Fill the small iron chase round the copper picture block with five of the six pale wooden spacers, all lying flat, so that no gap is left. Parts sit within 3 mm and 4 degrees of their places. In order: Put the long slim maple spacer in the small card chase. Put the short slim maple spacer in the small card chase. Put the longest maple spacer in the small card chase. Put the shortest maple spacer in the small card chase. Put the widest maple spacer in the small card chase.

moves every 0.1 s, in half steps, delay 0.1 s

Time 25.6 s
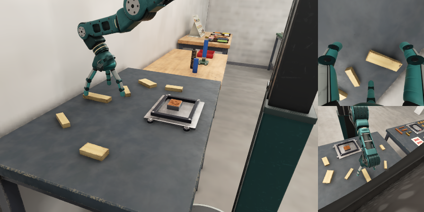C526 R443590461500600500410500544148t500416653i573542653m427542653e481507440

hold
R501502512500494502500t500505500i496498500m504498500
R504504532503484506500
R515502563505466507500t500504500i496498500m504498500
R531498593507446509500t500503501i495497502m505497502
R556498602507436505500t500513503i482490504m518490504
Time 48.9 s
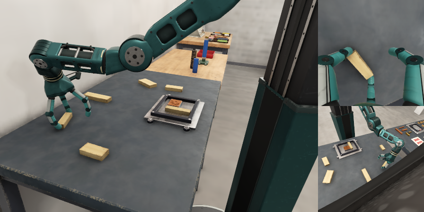C526 R423599415526597501551487415102t500438653i549528653m449529652e482536397

Rt500517499i479488497m522487497
Rm519489497
R500498498t500518499i490494498m519489497
R500496498t500513500i500500501m515491499
R500490500t500510500i506503502m511493499
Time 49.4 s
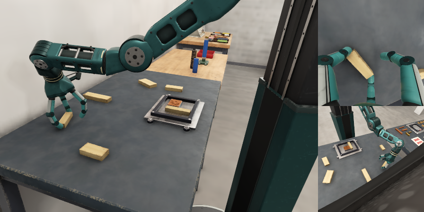C526 R423599415526596501551487415082t500439652i528516650m453527652e482536397

R500484500t500508500i508505502m509494500
R500472500t500507500i508505501m508495500
R500462500t500506501i506504501m507496500
R500460500t500505500i505503500
R500466500m506496500
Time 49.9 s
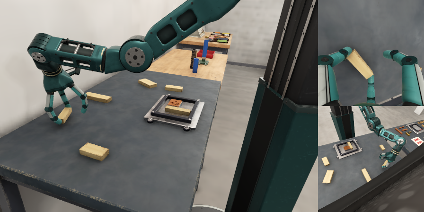C526 R422592415526597501551487415091t500439652i538522652m452528653e483536397

R500478500t500505500
Rt500507500i499499500m509495499
Rt500509500i496498500m511493499
Rt500510500i494497499m513492499
R502500502t500509500i497498499m511493499
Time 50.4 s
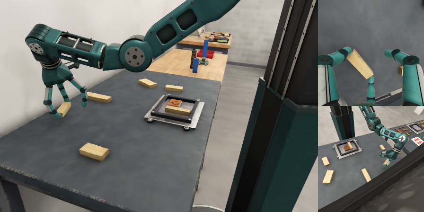C526 R422589415526597501551487415090t500439652i538522652m453527653e482536397

R519498508500502500500t500507500i501500500m509494499
R542496515500504500500i503502501m508495500
R574494528500508500500t500506501i504502501m507496500
R603492538498512500500t500505501i504502501m506496500
R618492543498514500500m506496499
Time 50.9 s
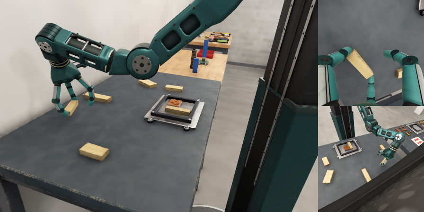C526 R434587419526597500548487413091t500439652i539523652m452528653e494547400

R620494543500514498500t500506500i500500499m507495500
R618496543500514498500t500509500i495497499m511493499
R615498541500516498500t500511500i494496499m513492499
R618502543500516498500t500510500m513492499
R618504543500514498500t500508500i499500500m510494499
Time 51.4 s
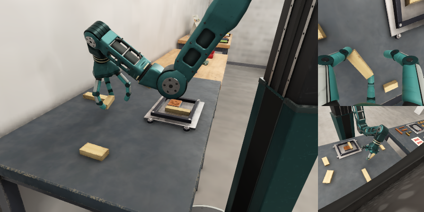C526 R465586431524597496536487407088t500439653i536521652m453527653e516560404

R618506543500514498500t500507500i503502501m509495500
R618506543500514498500t500506500i504503501m507495500
R616508543500514498500t500505500i504503501m507496500
R614510543500514498500t500504500i503502500m506496500
R601508537500512496500
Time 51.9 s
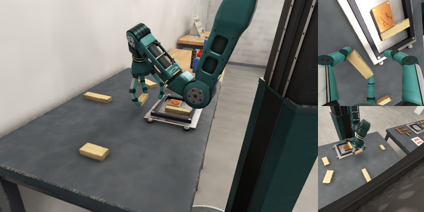C526 R496588442523597492523486404092t500439653i539523653m452528653e536566403

R584508531502510498500t500506500i500500499m508495499
R557508522502506498500t500509500i496498499m511494499
R534508512502504498500t500510500i495497499m512493499
R513506507
Rt500508500i500500501m510494499
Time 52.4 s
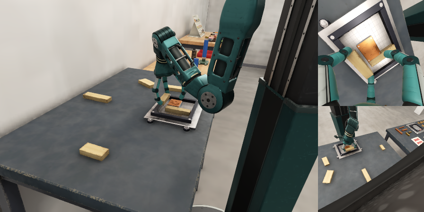C526 R512590448524597490516486402089t500439652i537521651m453527653e543567399

Rt500506500i503502500m508495499
Ri504502500m507496499
Rt500505500i504502500
Rm506496500
Ri501500500m507496500
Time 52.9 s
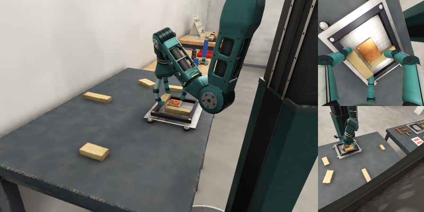C526 R512590449524597491516487402093t500439652i540523652m452528652e543567399

Rt500507500i498499500m509495500
Rt500508500i496498500m511494499
Rt500509500
Rt500508500i498499500
R502506500t500507500i501501500m508495500
R502510500498500500500t500506500i503501500m507496500
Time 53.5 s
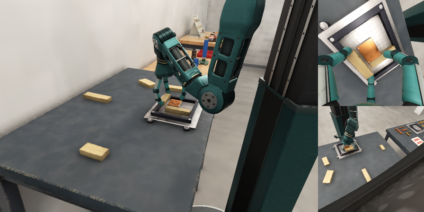C526 R512590449524597491516487402090t500439652i537522652m452527652e544567399

R502512500t500505500i503502500
R500510500t500504500i503502500m506496500
R502506500t500505500i501501500
R504502500t500507500i498499500m509495499
R504502500t500509500i496497500m512493499
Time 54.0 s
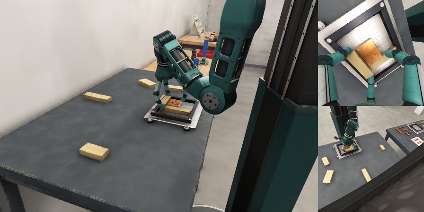C526 R513593448524597490516486402092t500439652i540523652m452528652e545567398

hold
R502506500m511494500
R500510500t500507501i501501500m509495500
R500516498t500506500i503502500m508496499
R500518498t500505500m507496499
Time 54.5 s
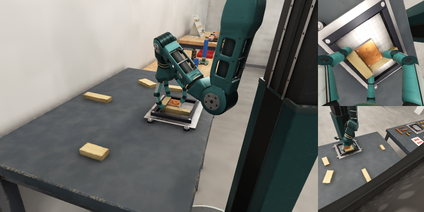C526 R513595448524597490516486402090t500439652i538522652m452527652e546567398

Ri503502500m506497500
R500504500t500505500
hold
Rt500507500i498499500m510495499
Rt500509501i495497500m513493499
Rt500510501i494497500m514492499
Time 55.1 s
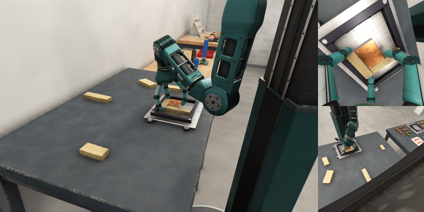C526 R513596448524597490516486402092t500439652i540523652m452528652e546567397

Rt500507501i497498500m509495500
Rt500502500i502501500m503498500
R502500500t500499499i504502500m499500500
Rt500499499i505503500m499501500
Rt500498500i504502500m498501500
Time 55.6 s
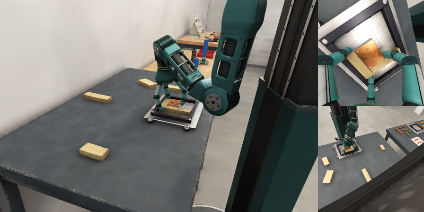C526 R513596448524597490516486402092t500438652i538522652m451528652e546567397

Rt500498500i504502500m498501500
Rt500495500i507504500m495503500
Rt500492500i515509500m492505500
Rt500496500i514508500m494504500
Rt500500501i510506500
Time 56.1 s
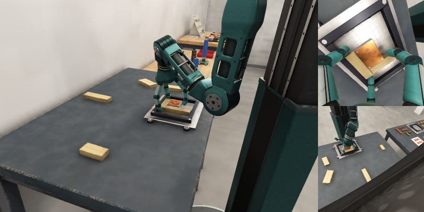C526 R513596448524597490516486402112t500431652i551529652m444532653e546567397

R500498500t500503501
R500494500m498501500
R500488500
R500482500
R500476500
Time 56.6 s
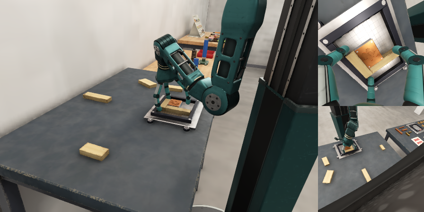C526 R513594448524597490516486402117t500433653i557533652m442533653e546567398

R500474500
R500474500
R500482500
R500488500
hold
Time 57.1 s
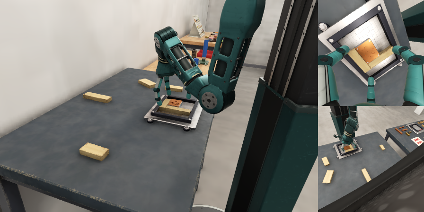C526 R513589448524597490516486402117t500433653i557533652m442533653e543567400

hold
hold
Rt500499500i501501500m499501500
Rt500490498i509505498m491505498
Rt500477494i522513494m478513494
Rt500467487i531518488m469518488
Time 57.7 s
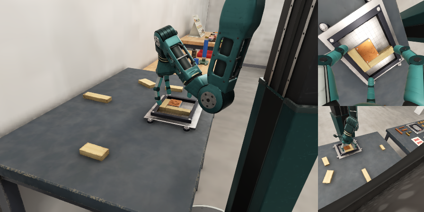C526 R513588448524597490516486402148t500416649i572542649m427542650e543567400

Rt500471485i528516486m473516486
hold
Rt500490493i507504495
Rt500496496
Rt500499498
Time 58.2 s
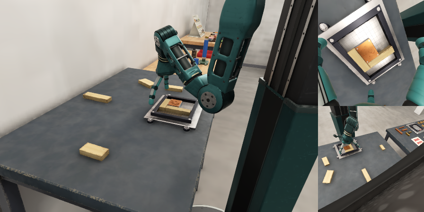C526 R513588448524597490516486402148t500392636i594555637m406554638e543567400

R492498503t500507506i495497503m505497503
R475498509504504502500i490494507m510494507
R450496518506508503500t500507506i495497504m505497504
R417492532511514505500t500504502i493496504m507496504
R392492541513520507500t500500499i497498502m502499502
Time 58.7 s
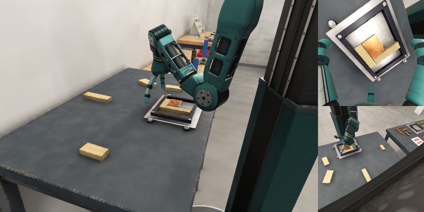C526 R503587452521597493511490401148t500401643i587550643m414550643e536566405

R382494544515522506500t500503502i497498502m503498502
R382496544515522508500t500502502
R382500544513522511500t500503503
R384502544513522511500t500506503i488493506m513493506
R384504544513522511500t500500501i500500501m500500501
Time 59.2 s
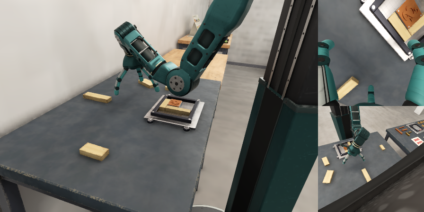C526 R472587464514599501490503401148t500405645i581547646m419547646e514557415

R382508544513522511500t500499500i502501499m497502499
R382512544513522511500
R390514541511520511500
R403514535511518511500
R425510529509514509500
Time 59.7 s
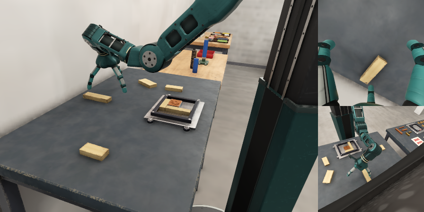C526 R442590475508599510471511405148t500404645i583548645m417548646e491539423

R450508520505510507500
R473506511503506506500
R488502503
hold
R500500500
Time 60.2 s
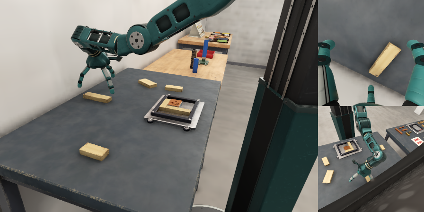C526 R434591478505599512466513407148t500404645i583548645m417548646e485530426

hold
hold
R500520500500498500500t500503502i499500501m503498502
R500540500t500509505i494497504m508495505
R500540500t500513506i490494507m512493506
R498528500t500511505i490494506m511494505
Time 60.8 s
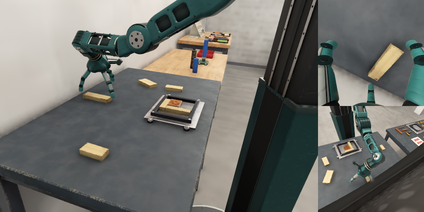C526 R434597478505599512467513407148t500412650i578545649m424544650e484529426

R500516500i491495504m508495503
Rt500503501i491495502m507496501
Rt500504500i494497501
Rt500504500i499499501m502499501
Rt500497500i494496503m507496503
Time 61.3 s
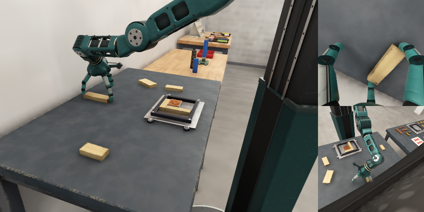C526 R434599478504599512467513407144t500422653i571541652m430540651e484528426

Rt500501501i486492504m514492504
R500498500t500507502i479488504m521488504
R500496500t500509502i479488504m521488504
R500492500t500506502i479488504m521488504
R500484498
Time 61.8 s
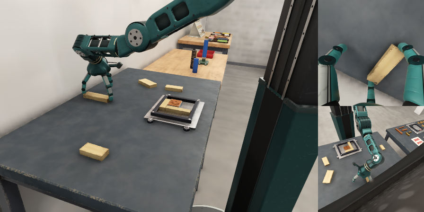C526 R434598478504599512467513407138t500428655i569540653m432539652e484529426

R500472498
R500462500t500501500
R500458500
R502464500
R502480500
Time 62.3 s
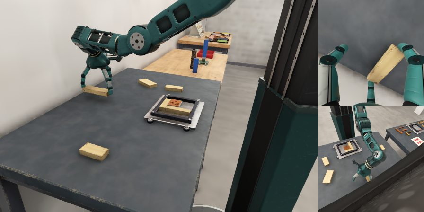C526 R434589478504599512467513407137t500430656i569540653m432539652e485531425

R500494500
hold
hold
hold
R519496492i480489504
R542494481t500497499i485492503m515491503
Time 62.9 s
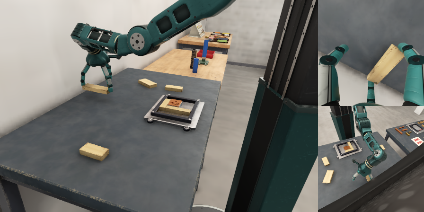C526 R434589477504599512467513407137t500430656i569540653m432539652e487533425

R569494470t500494498i494497502m506497502
R586492462t500492497i499499500m501500500
R601492454500498500500i499499500m500500501
R613494449m501500501
R621496446m502499501
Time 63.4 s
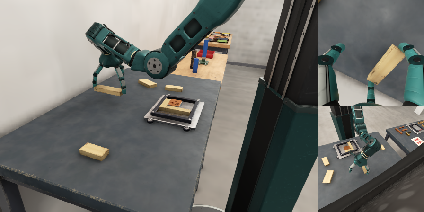C526 R459586467503599513468513406145t500421653i570540652m429541652e507554415

R625498445i498499501
R625502445i497498501m503498501
R625506445
R624508443m504498500
R624508443500498498500i496498501
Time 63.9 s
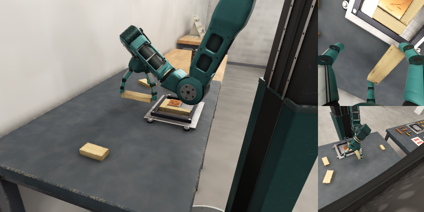C526 R488587454503599513468513406145t500421652i570540652m430541652e535566402

R617510448m504498501
R601510454
R577508465m504497502
R550508478i496497502m505497502
R527508489
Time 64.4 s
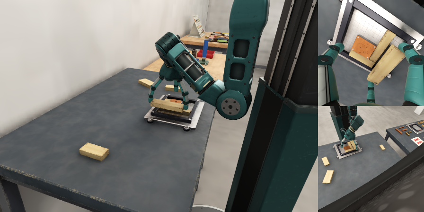C526 R515589442503599513469513406144t500421652i570540652m430540652e558566390

R510506497i495497502m505497502
Rm505497502
Ri494497502
hold
Rm506497502
Ri494496502
hold
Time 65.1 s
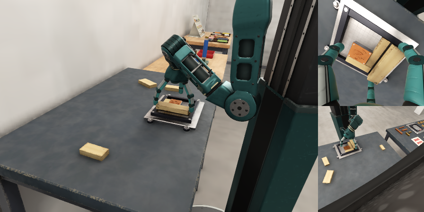C526 R517590441504599513469513406144t500421652i569540652m430540652e560566389

Ri493496502m506496502
hold
Rm507496502
R500502500i493496502
R502508498498498500500
R502512498
R500510500m508496502
R500508502i492496502
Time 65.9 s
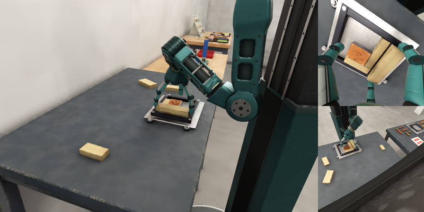C526 R517592441504599512469512406144t500421652i569540652m431540652e561566388

R502504504
R502502504
hold
R500504500i492495502m508495502
R500506500
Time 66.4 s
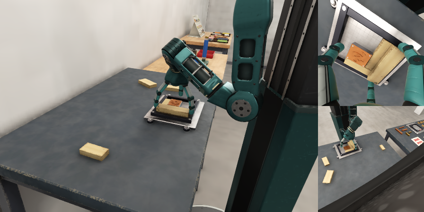C526 R517593442504599512469512406143t500421652i569540652m431540652e561566388

R500506498
R500504498m509495503
Ri491495503
R500502500
hold
